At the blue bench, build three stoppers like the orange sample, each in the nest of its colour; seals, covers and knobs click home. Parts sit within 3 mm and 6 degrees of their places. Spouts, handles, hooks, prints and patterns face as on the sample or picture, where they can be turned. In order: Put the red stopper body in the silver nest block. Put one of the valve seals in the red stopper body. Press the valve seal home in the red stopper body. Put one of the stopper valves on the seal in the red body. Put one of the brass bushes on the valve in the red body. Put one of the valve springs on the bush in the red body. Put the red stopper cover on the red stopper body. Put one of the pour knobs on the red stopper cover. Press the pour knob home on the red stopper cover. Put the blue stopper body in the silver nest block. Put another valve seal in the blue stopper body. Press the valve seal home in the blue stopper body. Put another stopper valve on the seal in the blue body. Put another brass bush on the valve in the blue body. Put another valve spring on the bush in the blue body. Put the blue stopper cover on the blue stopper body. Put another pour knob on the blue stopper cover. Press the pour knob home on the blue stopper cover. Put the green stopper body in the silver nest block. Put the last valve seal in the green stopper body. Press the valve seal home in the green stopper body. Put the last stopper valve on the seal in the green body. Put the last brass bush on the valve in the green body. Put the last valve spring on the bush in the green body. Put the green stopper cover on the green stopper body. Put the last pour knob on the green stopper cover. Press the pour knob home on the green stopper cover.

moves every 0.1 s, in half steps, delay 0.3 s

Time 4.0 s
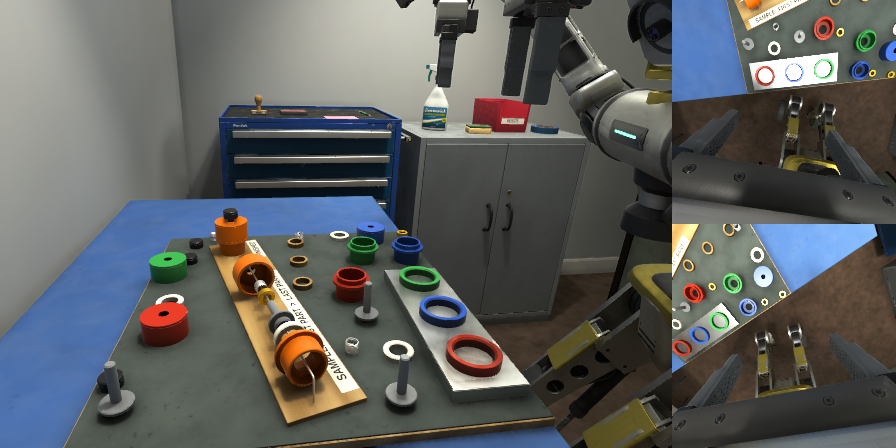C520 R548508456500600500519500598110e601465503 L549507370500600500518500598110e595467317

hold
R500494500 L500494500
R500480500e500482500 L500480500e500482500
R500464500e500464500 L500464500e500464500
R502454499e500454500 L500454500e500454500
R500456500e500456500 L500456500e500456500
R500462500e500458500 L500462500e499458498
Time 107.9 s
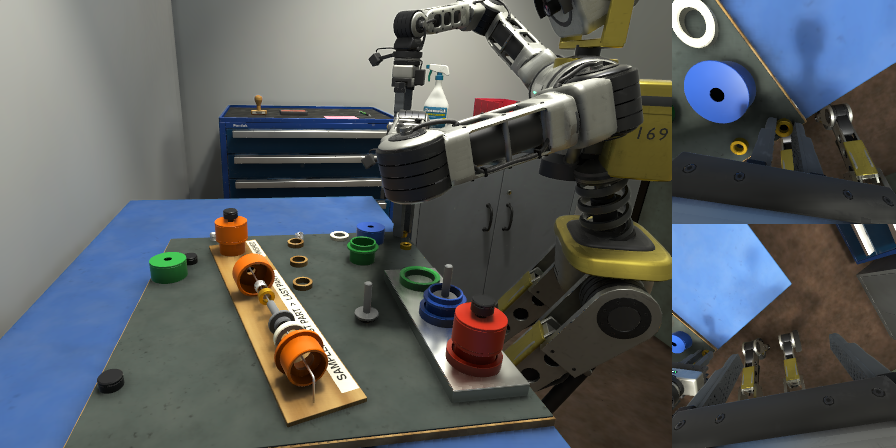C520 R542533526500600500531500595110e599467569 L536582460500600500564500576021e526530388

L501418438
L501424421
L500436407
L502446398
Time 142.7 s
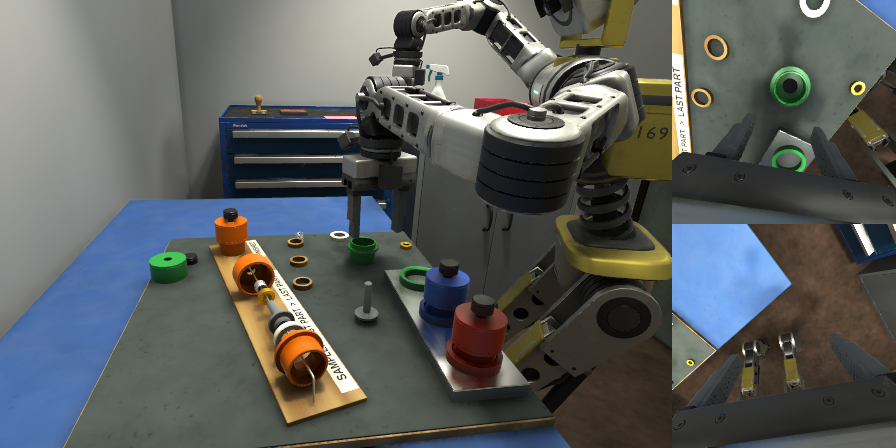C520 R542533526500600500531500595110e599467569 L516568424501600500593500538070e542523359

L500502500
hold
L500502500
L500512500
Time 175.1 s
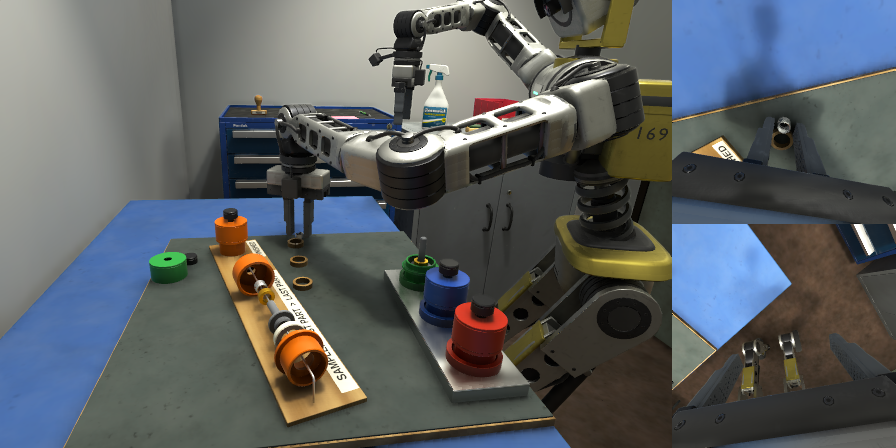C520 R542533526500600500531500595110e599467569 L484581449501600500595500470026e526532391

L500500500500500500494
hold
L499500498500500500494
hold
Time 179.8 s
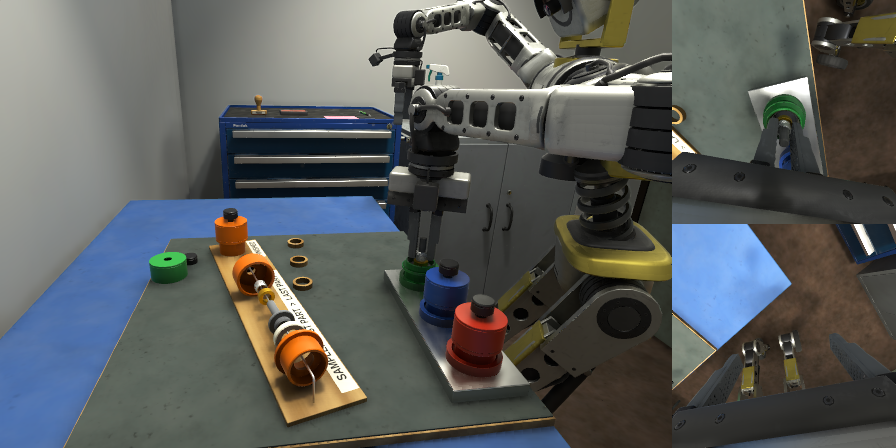C520 R542533526500600500531500595110e599467569 L534568402500600500595500470025e570509339

L500460500
L488442501498502501500
L468440503496508501500
L442450504494514502500
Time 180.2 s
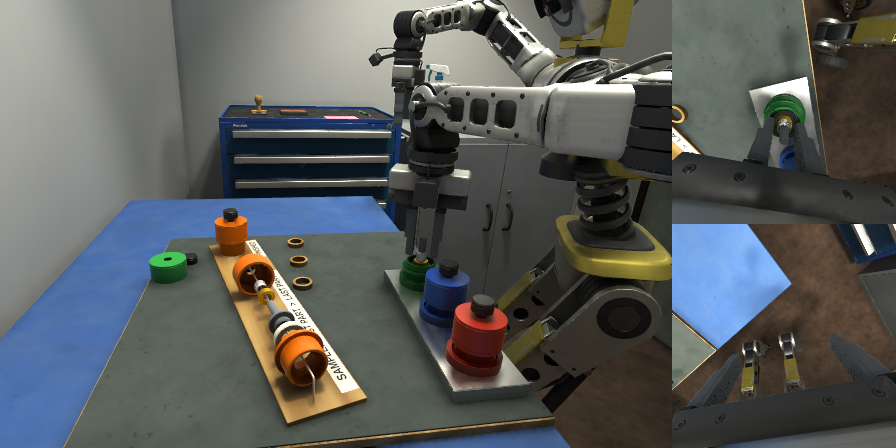C520 R542533526500600500531500595110e599467569 L534564402500600500595500470025e571508339

L416462506492518503500
L399476505491522504540
L388486508489526505540
L385496507487526506536
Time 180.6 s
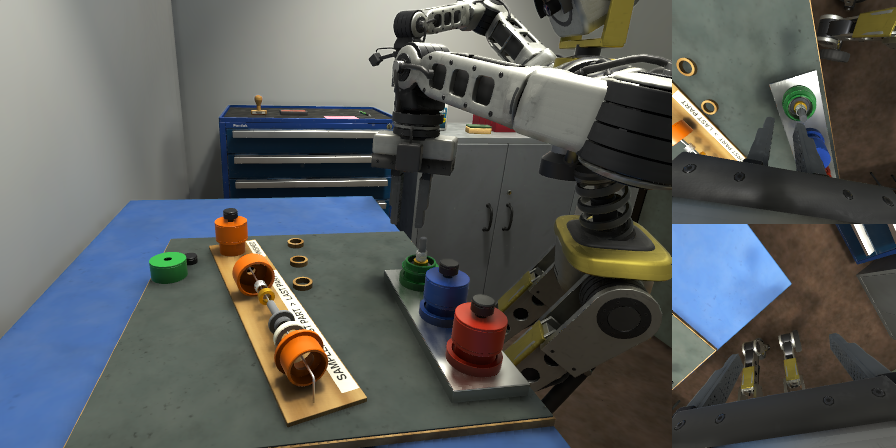C520 R542533526500600500531500595110e599467569 L523553402498600496592500461025e560511343

L385504507489526508500e438508551
L385510507489526508500
L384514509490526510500
L384520509490526510500
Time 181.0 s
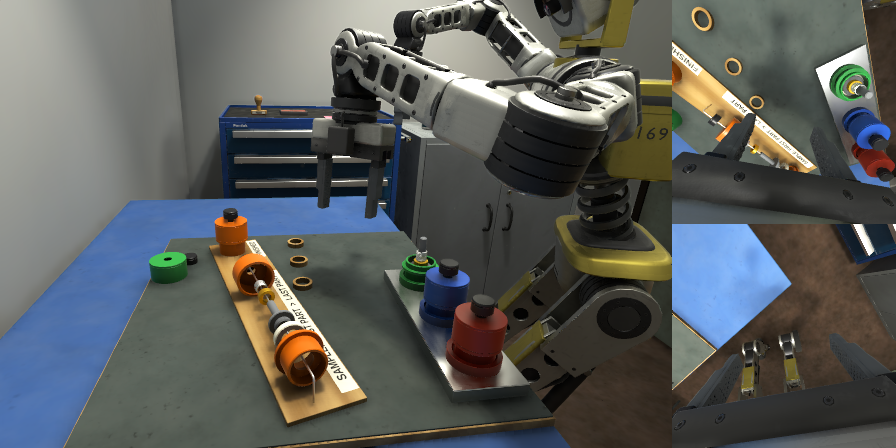C520 R542533526500600500531500595110e599467569 L499551404493599489583499445070e545515354

L383522507491526511500
L381524508491526511500
L381526508492526513500
L384530509492526513500
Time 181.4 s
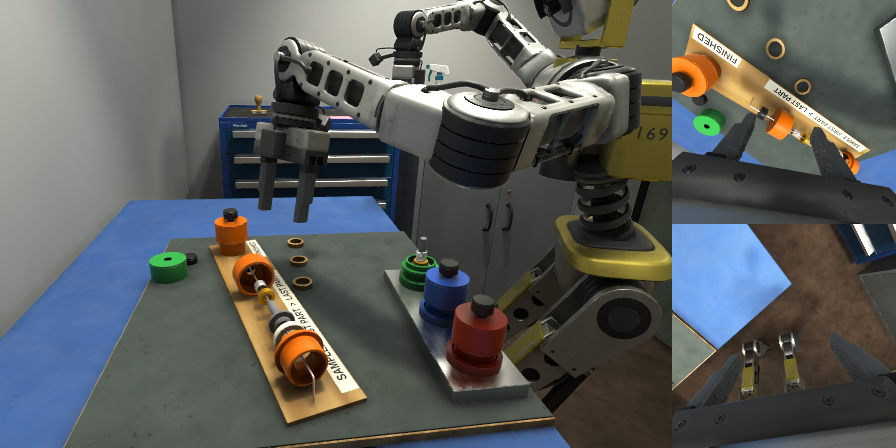C520 R542533526500600500531500595110e599467569 L474555405486598484572499430070e534517366

L386536509492526513500
L396542509492524513500
L411546506494520512500
L429544504495516511500
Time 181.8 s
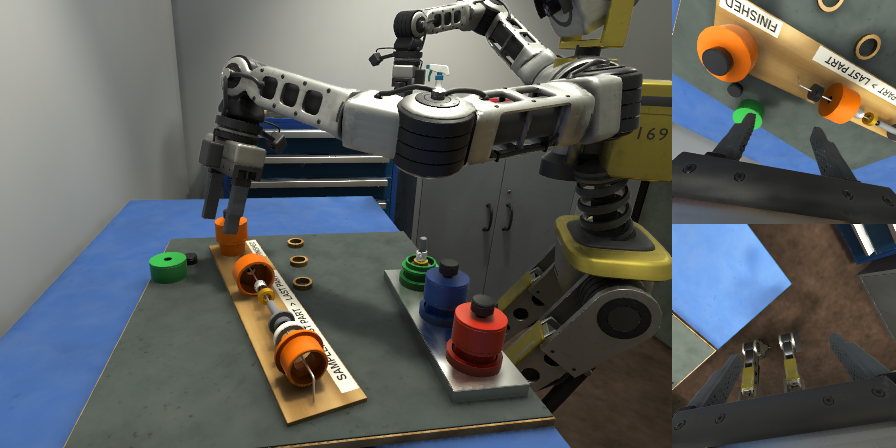C520 R542533526500600500531500595110e599467569 L450561407476595483557500418070e526518382

L445538502496512508500
L465528503
hold
hold
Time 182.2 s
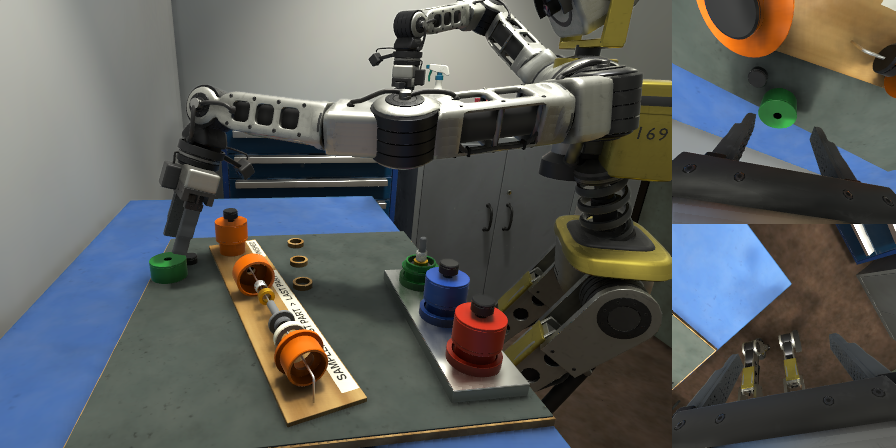C520 R542533526500600500531500595110e599467569 L435570408468593483547500412070e521519397

L498500497
hold
hold
L500514500
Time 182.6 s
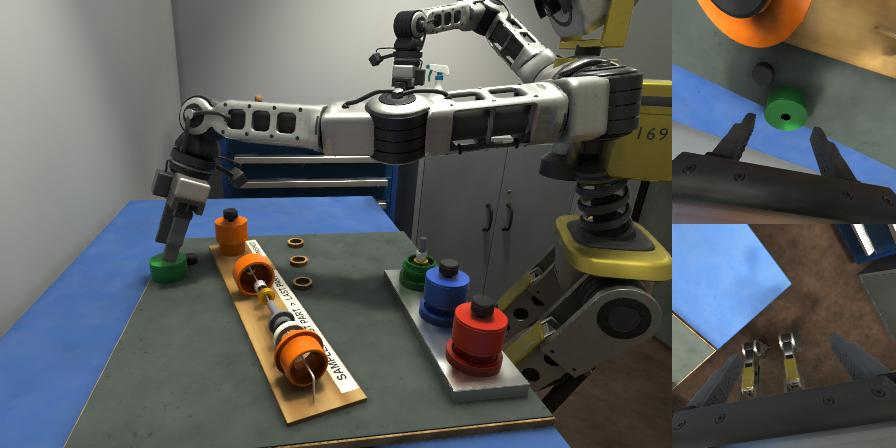C520 R542533526500600500531500595110e599467569 L433572409467593482546500411070e521519401

L502526499
L500532500500502500500
L500528500501502502493
L500522500
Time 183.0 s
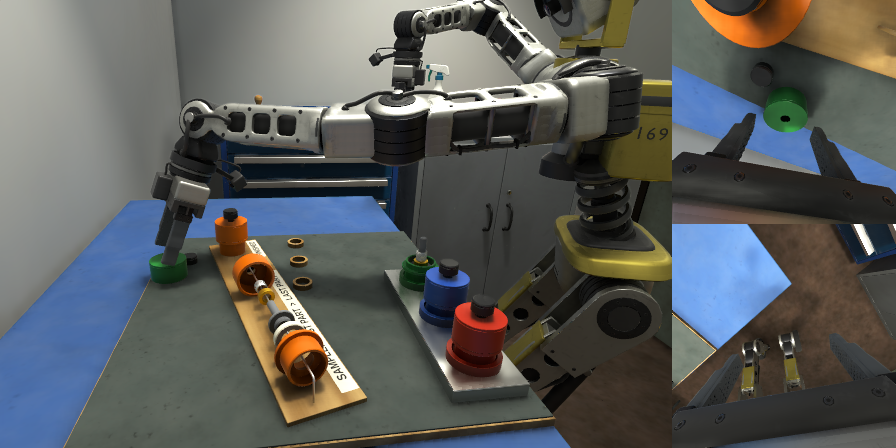C520 R542533526500600500531500595110e599467569 L433575409467593482546500411070e521521401

L500514500
hold
hold
hold
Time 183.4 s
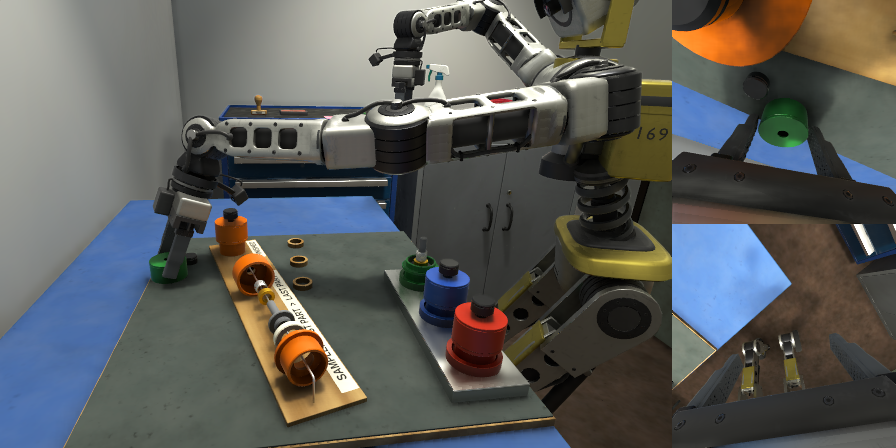C520 R542533526500600500531500595110e599467569 L433579409466593483546500411063e521523401

L499500498500500500460
L499500498500500500460
L500500500500500500460
L501500502500500500490
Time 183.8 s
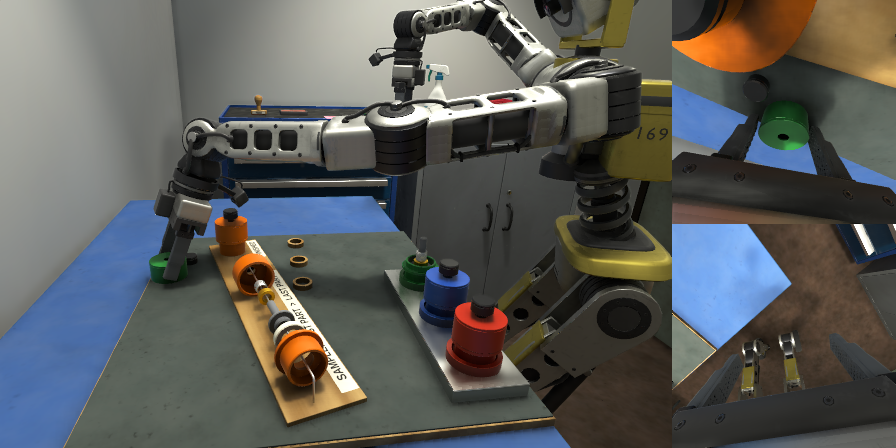C520 R542533526500600500531500595110e599467569 L433580409466593483546500411055e521523401

L502500499499500498490
L500500500499500498490
L500500500500500500500
hold
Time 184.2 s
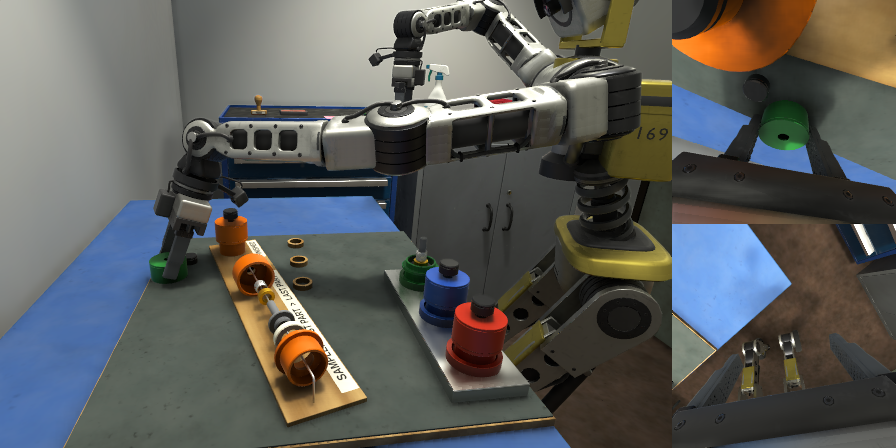C520 R542533526500600500531500595110e599467569 L433579408467593483546500411055e521523401

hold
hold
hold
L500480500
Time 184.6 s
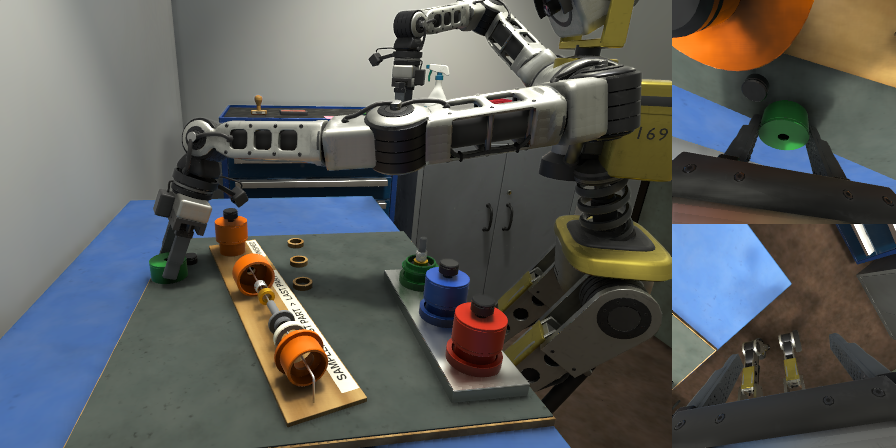C520 R542533526500600500531500595110e599467569 L433579408467593483546500411055e521523401

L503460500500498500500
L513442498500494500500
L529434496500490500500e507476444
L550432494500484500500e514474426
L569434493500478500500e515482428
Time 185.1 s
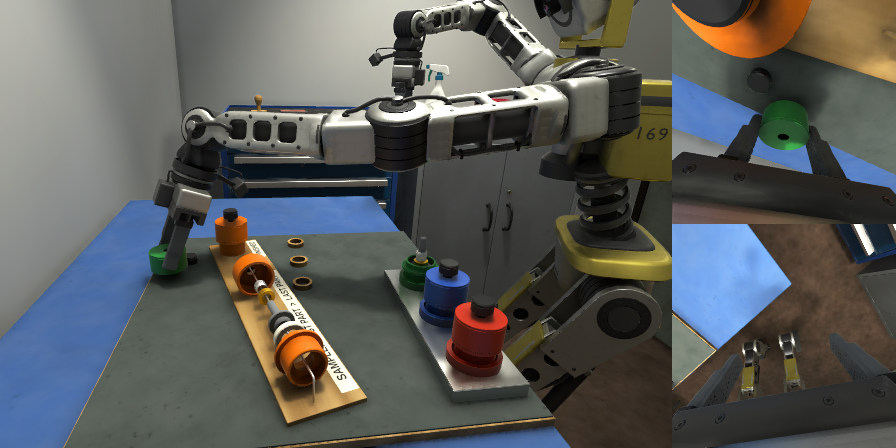C520 R542533526500600500531500595110e599467569 L434572409467593482547500412055e522520398

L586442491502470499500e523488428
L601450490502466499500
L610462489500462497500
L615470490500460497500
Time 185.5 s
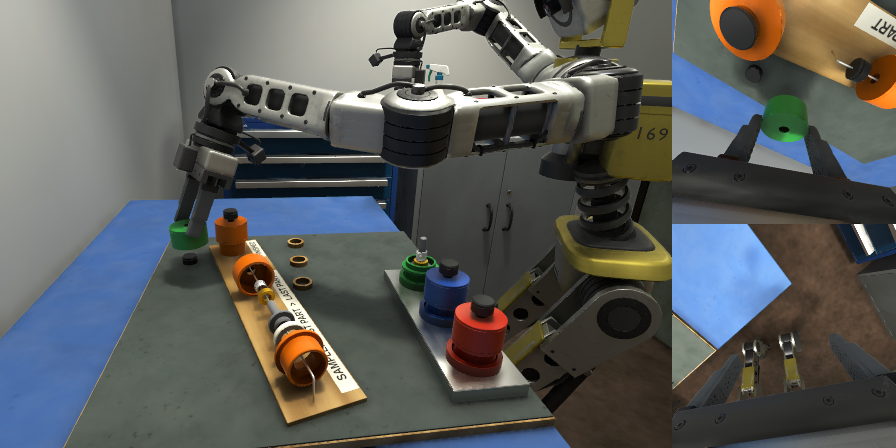C520 R542533526500600500531500595110e599467569 L448558407469592477560500420055e526516382

L615478490500460497500
L615486490499462498500e530486452
L615492490499462498500e531468451
L618496490500460497500e530464456
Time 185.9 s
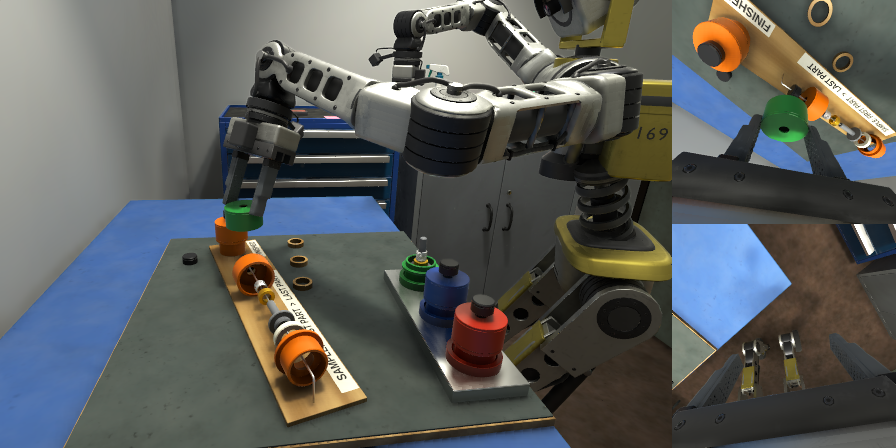C520 R542533526500600500531500595110e599467569 L472551405477593470580501440055e532516369

Re502498499 L618502490500460497500e531466461
L616506491502460499500e533468464
L616510491500460497500e531472468
L616510491500460497500e529484472
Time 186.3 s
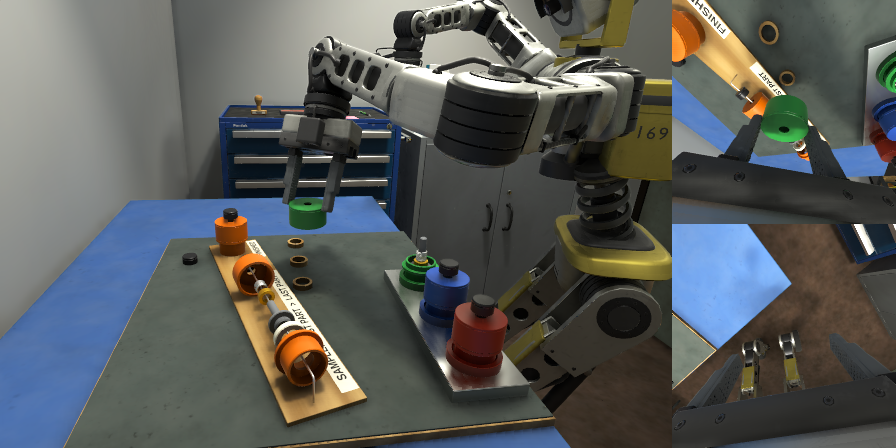C520 R542533526500600500531500595110e599467569 L493550403485592465592501461055e537511362

L612512492500460497500
L606514494502464499500
L584514494502472499500
L561512496500478497500
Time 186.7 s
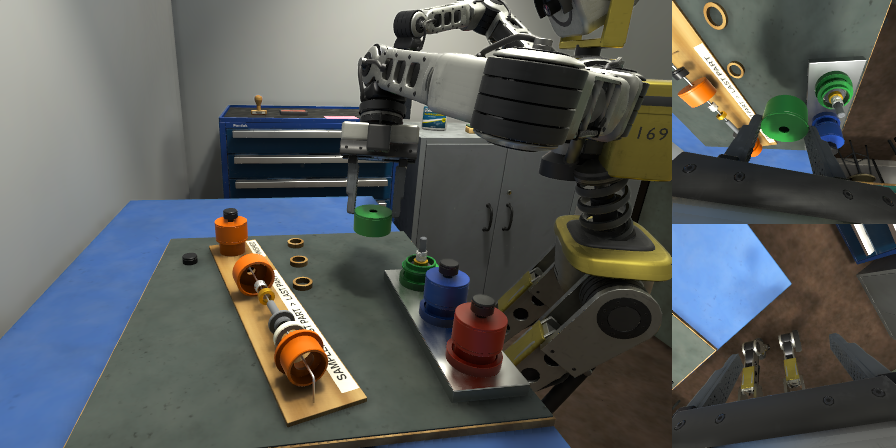C520 R542533526500600500531500595110e599467569 L521552401496592462600501492055e545506354

L532508500
L510502500
hold
hold
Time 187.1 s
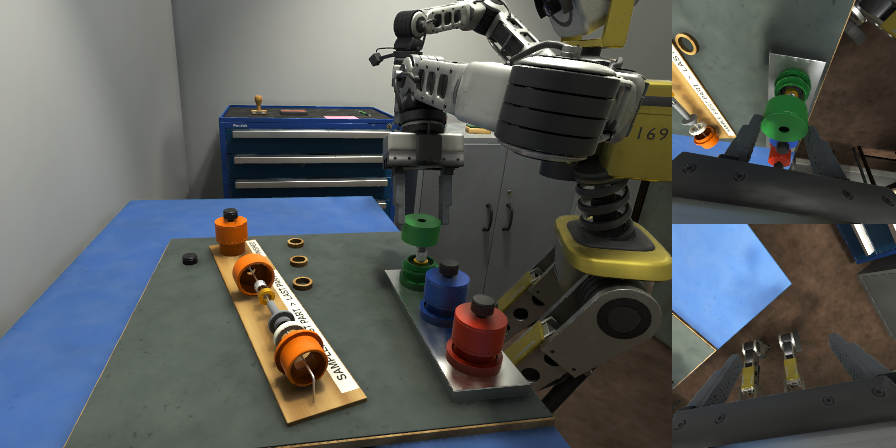C520 R542533526500600500531500595110e599467569 L534555400503593462600500508055e549507351

L500516503
L500534503
L500538500
L500534500
L500528500
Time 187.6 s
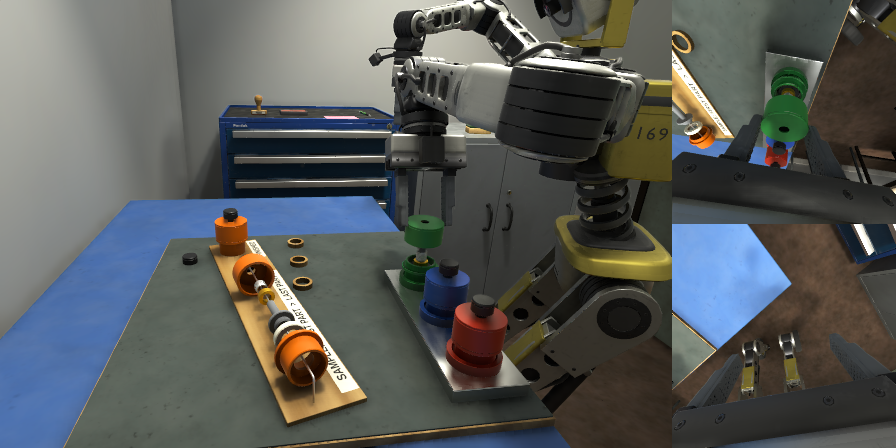C520 R542533526500600500531500595110e599467569 L534557401503593462600500508055e548508351

L500524500
L500520500
L500516500
L500518500
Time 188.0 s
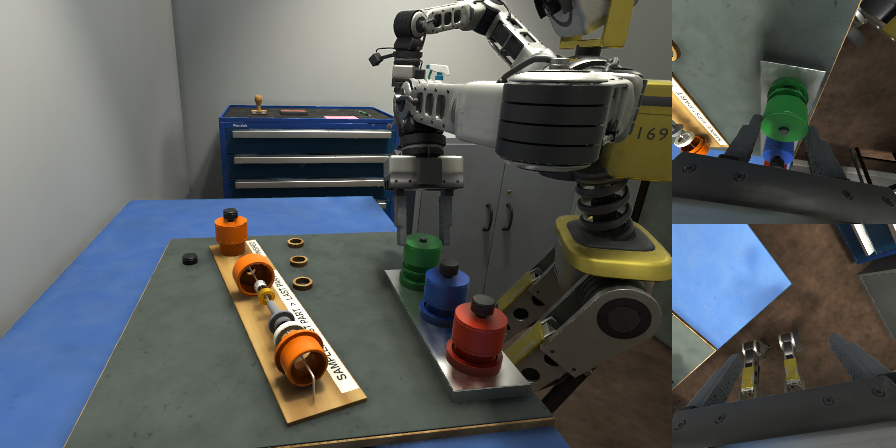C520 R542533526500600500531500595110e599467569 L534564401503593462600500508055e548510351

L500520500
L500522500
hold
hold
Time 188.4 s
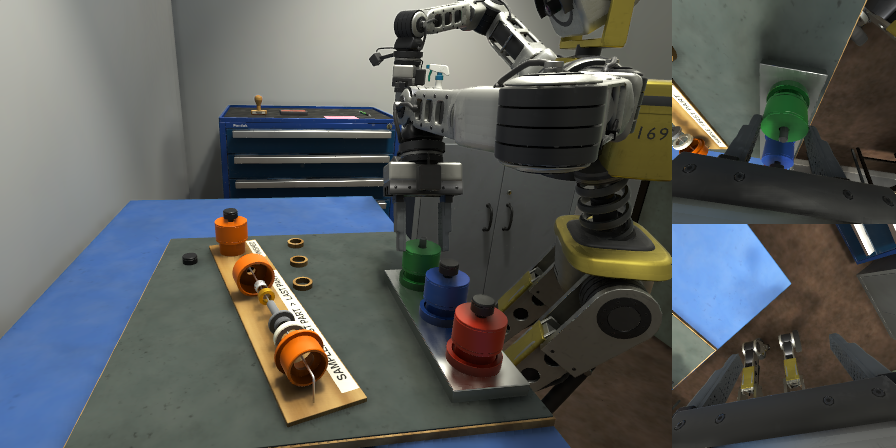C520 R542533526500600500531500595110e599467569 L534565401503592461600500508055e548510351

hold
L499514498
L499510498
L500508500
L498506501
L501506502
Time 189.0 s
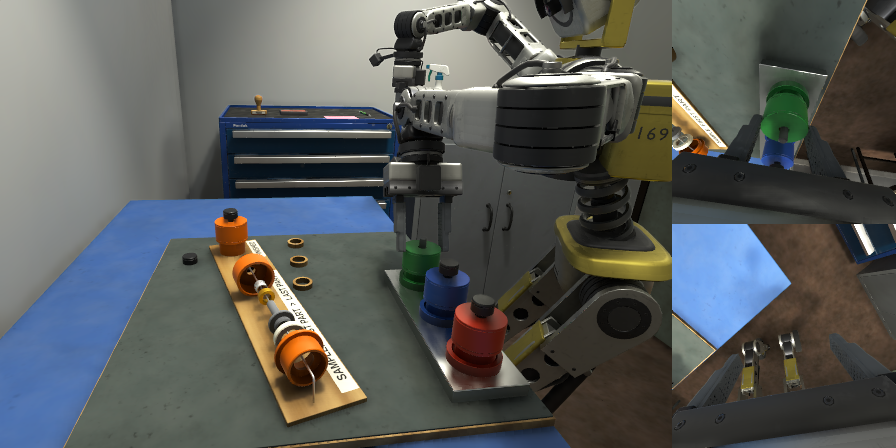C520 R542533526500600500531500595110e599467569 L534565401503592461600500508055e548511351

L503504500
hold
L502506499
hold
L500504497
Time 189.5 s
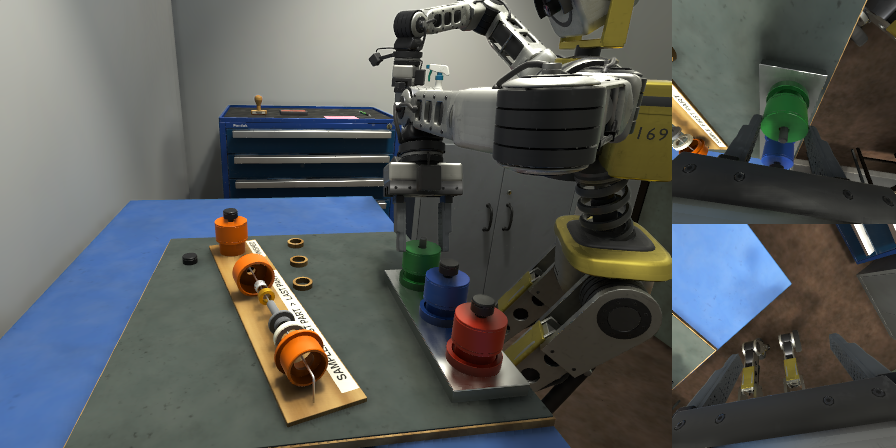C520 R542533526500600500531500595110e599467569 L534565401503592462600501508055e548511351

L499506498
hold
L498506501
L497504502
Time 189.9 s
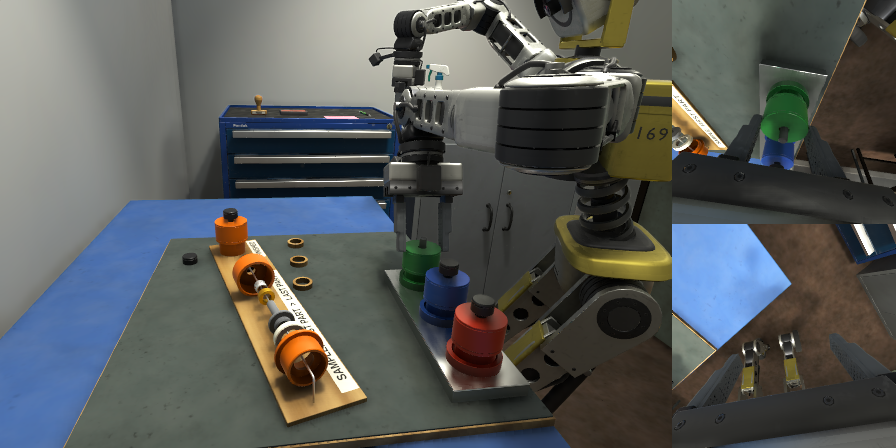C520 R542533526500600500531500595110e599467569 L534565401503593462600500508055e548511351

hold
L498506504
hold
L499506506
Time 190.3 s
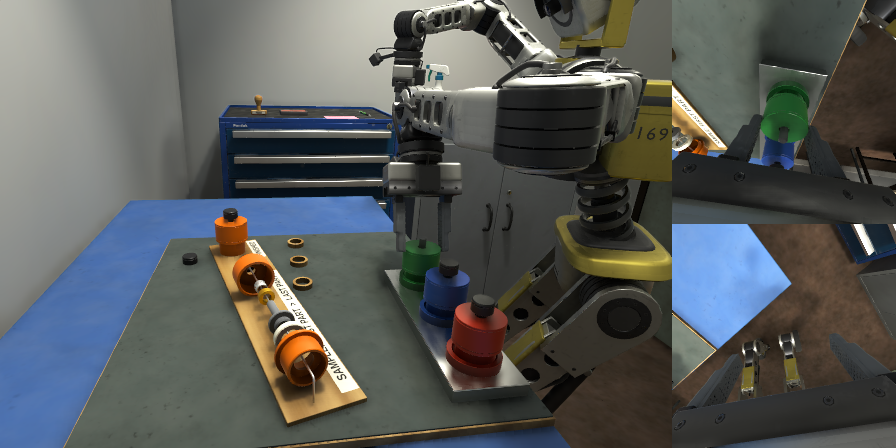C520 R542533526500600500531500595110e599467569 L534565401503592462600500508055e548511351

L500504507
hold
L502506506
L505506507
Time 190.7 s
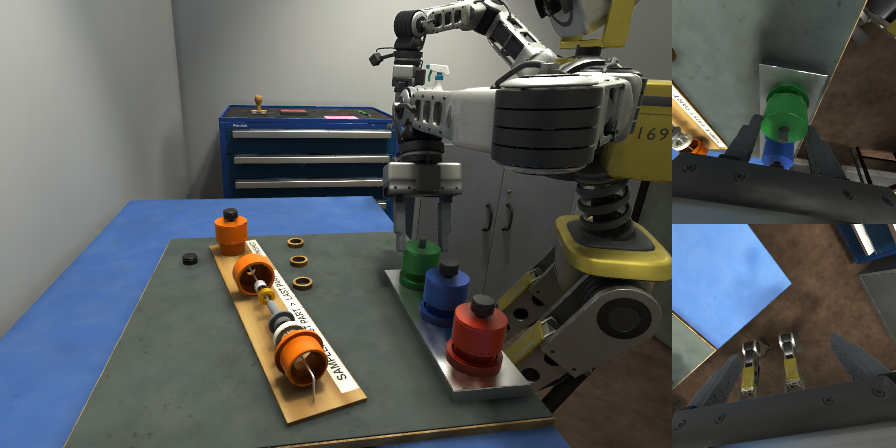C520 R542533526500600500531500595110e599467569 L534565401503592461600500508055e547511352

L505504507504500499500
L503504505
L505504504
L507504503
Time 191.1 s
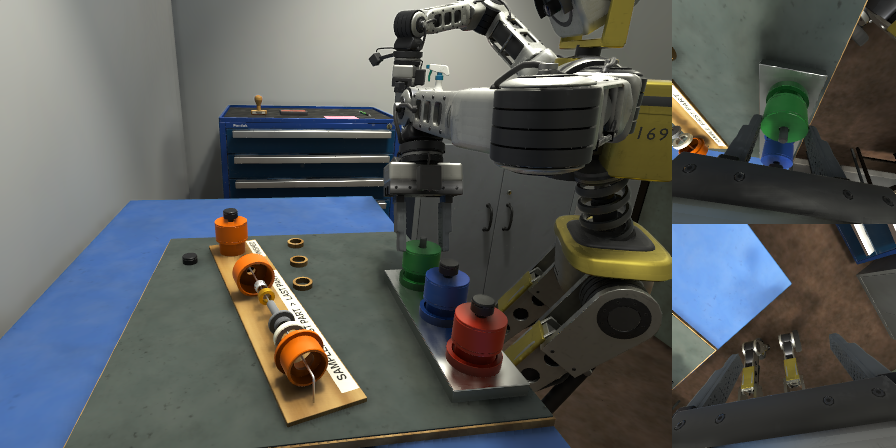C520 R542533526500600500531500595110e599467569 L535565401503592461600501509055e547511352

L506506501
L503506500
L503506498
L502504496
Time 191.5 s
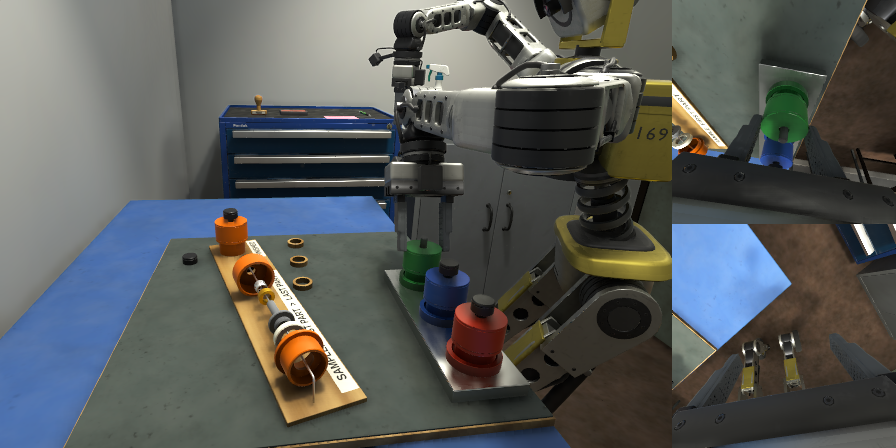C520 R542533526500600500531500595110e599467569 L535565401502592461600501508055e548511351

L499506496
hold
L497506495
L497504495
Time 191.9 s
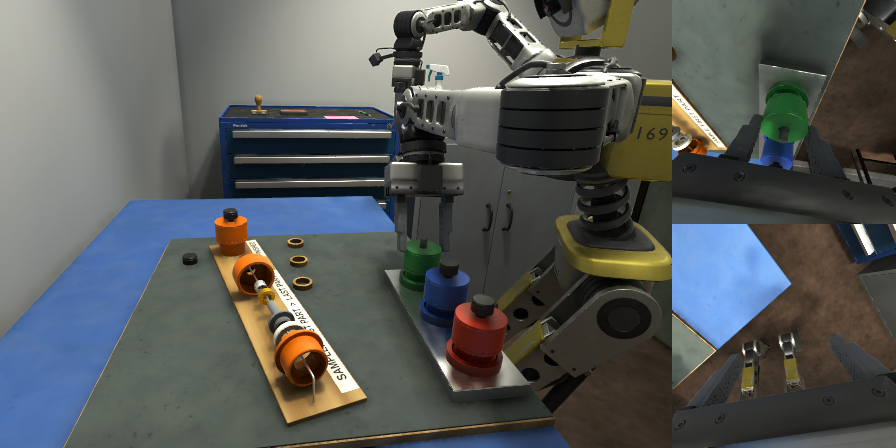C520 R542533526500600500531500595110e599467569 L535565401503593463600500508055e549511351

L494506495
L493506497
L493504500
L494504502
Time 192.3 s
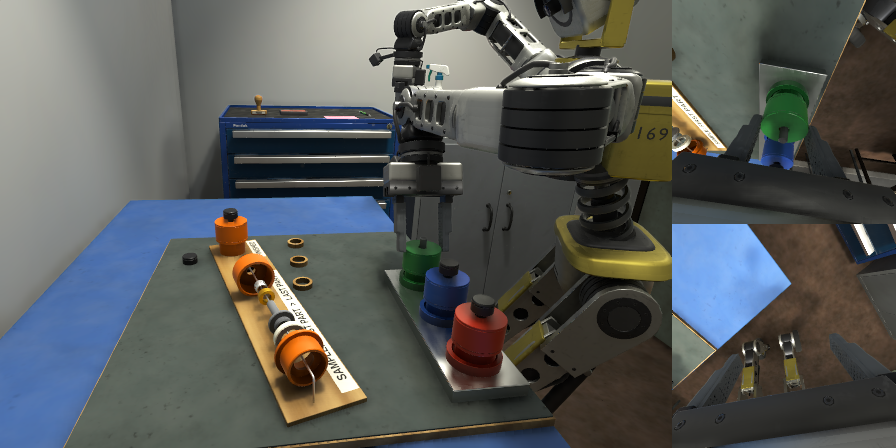C520 R542533526500600500531500595110e599467569 L534565400503593463600500508055e549511351

L492506503
L492506506
L492504506
L493504507
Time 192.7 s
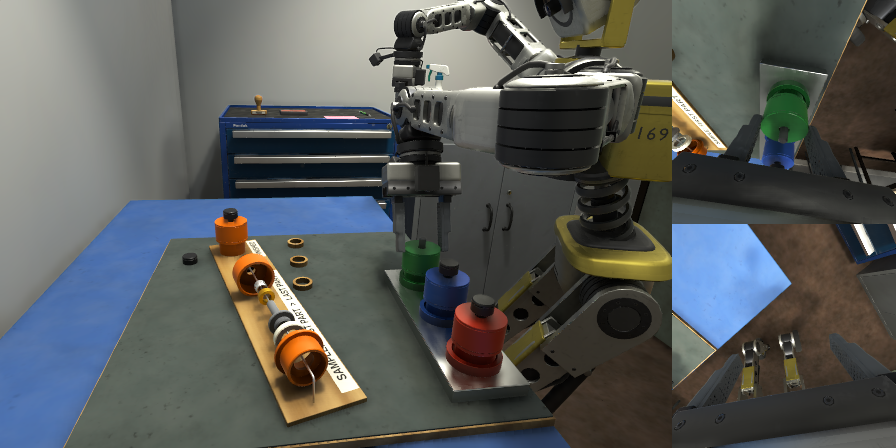C520 R542533526500600500531500595110e599467569 L534565400504592462600499508055e548511351

L492506510
L494504512
L495504511
L497504507505500504500
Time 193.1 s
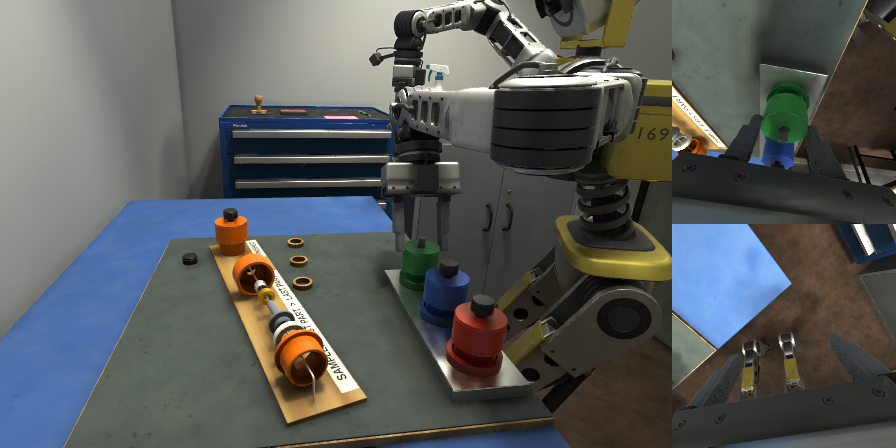C520 R542533526500600500531500595110e599467569 L534565401505592461600499509055e547511352

L500504503505498504500
L500504500
L502504499504498502500
L500504497503498500500
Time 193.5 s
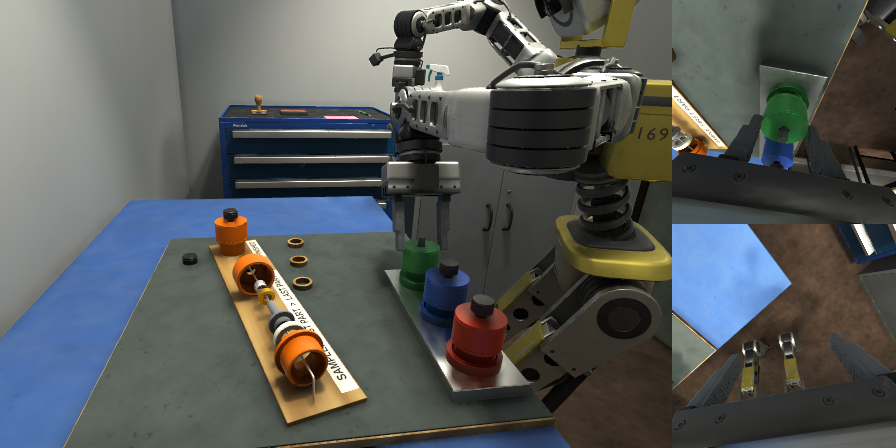C520 R542533526500600500531500595110e599467569 L534565401504592461600500510055e547511352

L502504496
hold
hold
L502506499
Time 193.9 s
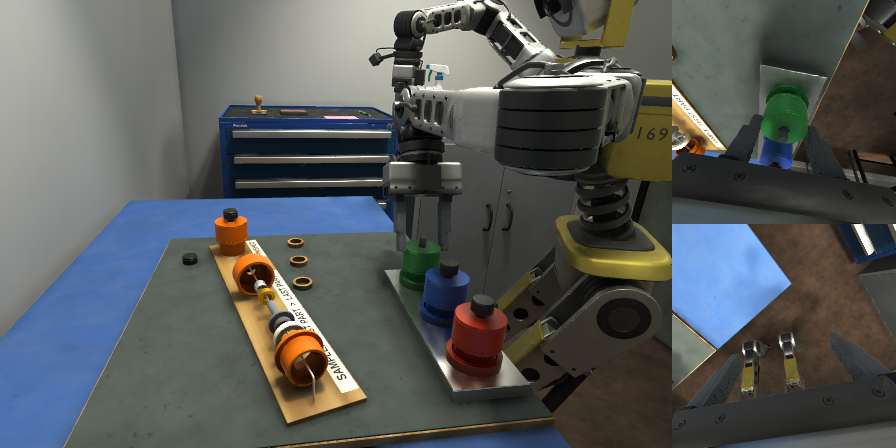C520 R542533526500600500531500595110e599467569 L534565401503593463599500511055e549511351

L504506499
hold
L506504498
L508504497
L508506497
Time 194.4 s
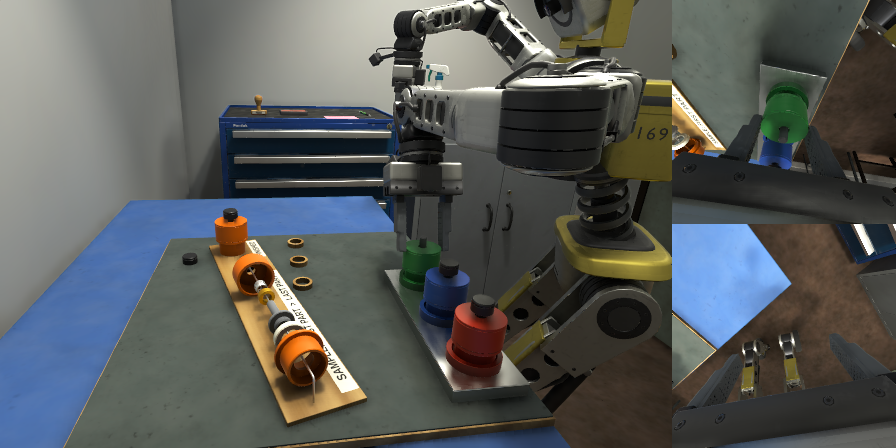C520 R542533526500600500531500595110e599467569 L535565401503593463599501511055e549511351

L507506495
L508504494
hold
L510506493
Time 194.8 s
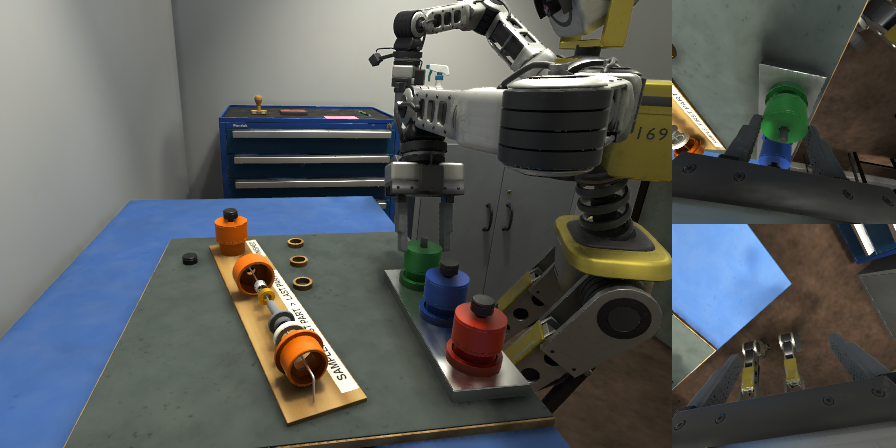C520 R542533526500600500531500595110e599467569 L535565401502593463599502511055e549511350

L509506491
L509506491
L509506489
hold
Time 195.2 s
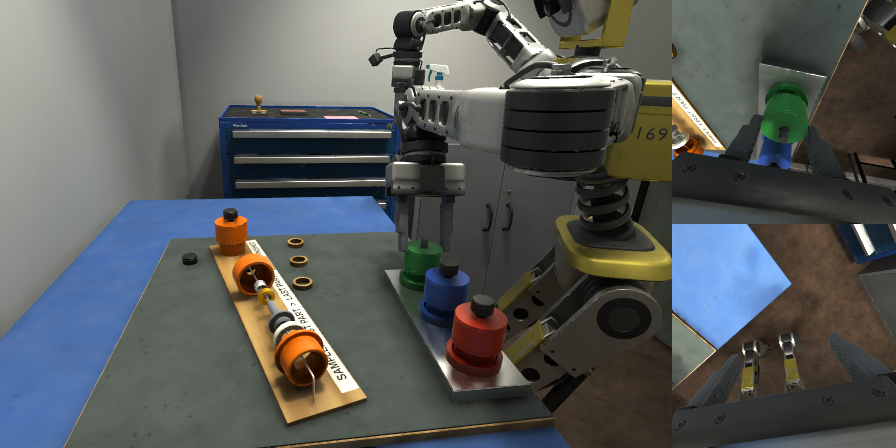C520 R542533526500600500531500595110e599467569 L535565401502593464599502511055e550511350

L506506488
L504506492
L501504494498500497500
L500500497
